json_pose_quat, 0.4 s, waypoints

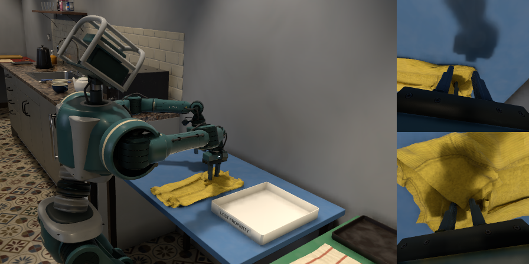R 571 12 824, -2 0 -100, -100 -2 2, 28. L 587 140 907, 3 -16 -99, 100 1 3, 39. Base. Camera -388 -1090 1507, 58 75 -31, 80 -60 5
{"right": {"position": [0.571, 0.012, 0.824], "rotation": [0.004, 0.713, -0.701, -0.008], "gripper": 0.028}, "left": {"position": [0.587, 0.140, 0.907], "rotation": [0.069, 0.702, 0.708, -0.047], "gripper": 0.039}, "base": [0.000, 0.000, 0.000]}

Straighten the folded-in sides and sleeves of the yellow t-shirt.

{"right": {"position": [0.561, 0.012, 0.824], "rotation": [0.005, 0.713, -0.701, -0.008], "gripper": 0.009}}
